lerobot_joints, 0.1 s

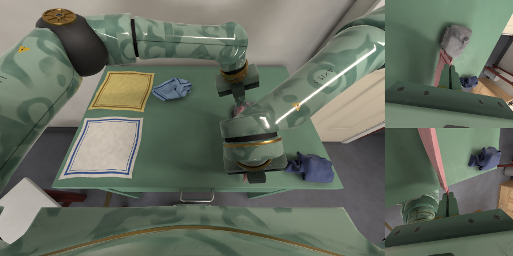R joints 112 20 -113 145 -120 107 88, 249 -159 921, 0 -37 -93, 0 -93 37, 3. L joints 100 -4 -101 74 119 -68 -86, 475 -161 923, -1 -39 -92, 0 -92 39, 2. Torso joints 285. Base. Head 0 60. Camera 154 0 1303, 50 0 -87, 0 -100 0
{"right_j1.pos": 111.6, "right_j2.pos": 19.5, "right_j3.pos": -112.5, "right_j4.pos": 144.8, "right_j5.pos": -120.3, "right_j6.pos": 107.0, "right_j7.pos": 88.2, "right_grip.pos": 2, "left_j1.pos": 100.4, "left_j2.pos": -4.1, "left_j3.pos": -100.5, "left_j4.pos": 74.1, "left_j5.pos": 118.8, "left_j6.pos": -68.3, "left_j7.pos": -86.2, "left_grip.pos": 2, "t1.pos": 285.1, "forward.pos": 0.0, "left.pos": 0.0, "turn_left.pos": 0.0, "pan.pos": 0.1, "tilt.pos": 60.0}

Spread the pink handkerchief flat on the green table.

{"right_j1.pos": 110.0, "right_j2.pos": 17.3, "right_j3.pos": -113.0, "right_j4.pos": 143.2, "right_j5.pos": -121.4, "right_j6.pos": 106.7, "right_j7.pos": 89.3, "right_grip.pos": 5, "left_j1.pos": 99.5, "left_j2.pos": -2.3, "left_j3.pos": -101.1, "left_j4.pos": 76.2, "left_j5.pos": 117.2, "left_j6.pos": -67.1, "left_j7.pos": -86.2, "left_grip.pos": 0, "t1.pos": 285.1, "forward.pos": 0.0, "left.pos": 0.1, "turn_left.pos": 0.0, "pan.pos": 0.1, "tilt.pos": 60.0}
